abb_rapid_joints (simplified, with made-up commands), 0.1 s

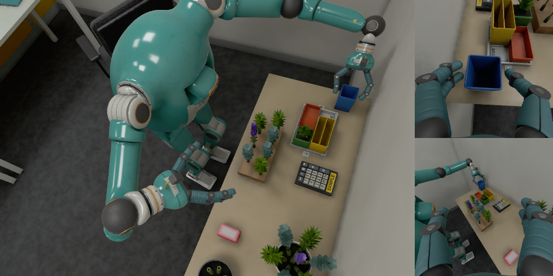R joints 35 63 45 116 -60 94 -100, 376 -306 1189, 40 82 -40, 88 -47 -9, 126, tips 0 -75 146, 12 74 147, -12 74 147. L joints 67 55 -31 57 -72 83 -168, 610 264 884, 8 -71 -70, -99 -11 -1, 75, tips 0 47 146, 12 -45 147, -12 -45 147. Torso joints 442. Base. Camera 565 -467 1854, -32 31 -89, 86 48 -14
T_ROB_R: MoveAbsJ [34.8,62.5,45.1,116.2,-60.3,94.3,-99.9], v10, fine, tool0;
T_ROB_R: g_MoveTo 126.1;
T_ROB_R: Set_thumb [0.0,-74.9,145.6];
T_ROB_R: Set_index [11.5,73.6,146.7];
T_ROB_R: Set_middle [-11.5,73.6,146.7];
T_ROB_L: MoveAbsJ [66.8,54.8,-30.9,56.8,-72.0,83.0,-168.3], v10, fine, tool0;
T_ROB_L: g_MoveTo 75.1;
T_ROB_L: Set_thumb [0.0,47.0,145.6];
T_ROB_L: Set_index [11.5,-45.2,146.8];
T_ROB_L: Set_middle [-11.5,-45.3,146.8];
Set_torso [442.0];
Set_base [0.0,0.0,0.0];

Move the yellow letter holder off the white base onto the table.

T_ROB_L: MoveAbsJ [67.5,56.3,-30.5,59.3,-71.5,83.8,-165.8], v150, fine, tool0;
T_ROB_L: g_MoveTo 76.3;
T_ROB_L: Set_thumb [0.0,47.5,145.6];
T_ROB_L: Set_index [11.5,-45.9,146.7];
T_ROB_L: Set_middle [-11.5,-46.0,146.8];
Set_base [0.0,-0.1,0.0];
